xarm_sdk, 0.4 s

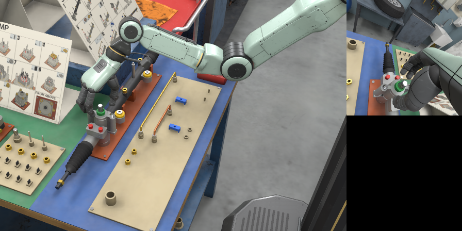R 736 257 1071, 1 1 -100, 60 80 1, 58, tips 19 17 148, 31 95 150, 8 95 150, -13 49 78. Camera 276 1249 2034, 16 -72 -68, -96 -26 5
arm.set_servo_cartesian([735.5, 256.7, 1070.9, 179.3, 0.5, 143.1])
arm.set_gripper_position(429)
arm.move_thumb(19.4, 17.5, 148.5)
arm.move_index(31.0, 94.8, 150.2)
arm.move_middle(7.9, 94.7, 149.9)
arm.move_ring(-13.4, 48.8, 78.2)

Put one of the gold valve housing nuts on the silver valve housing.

arm.set_servo_cartesian([735.5, 256.8, 1083.8, 179.4, 0.4, 143.0])
arm.set_gripper_position(431)
arm.move_thumb(19.3, 17.4, 148.5)
arm.move_index(31.1, 94.6, 150.2)
arm.move_middle(8.0, 94.4, 149.8)
arm.move_ring(-13.4, 48.4, 79.9)
